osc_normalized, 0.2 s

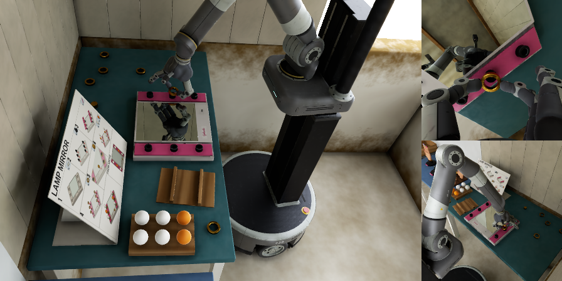R 512 -134 908, 14 -15 -98, 66 -72 20, 34, tips 0 -31 158, 30 99 175, 0 26 160, -30 94 177. Base. Camera 731 1059 1923, -23 -64 -73, -97 22 11

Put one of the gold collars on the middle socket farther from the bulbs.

[-0.006, 0.002, -0.006, 0.000, 0.000, 0.000, 0.75, 0.000, 0.000, 0.000, 0.000, 0.000, 0.000, 0.000, 0.000, 0.000, 0.000, 0.000, 0.000, 0.000, 0.000, 0.000]
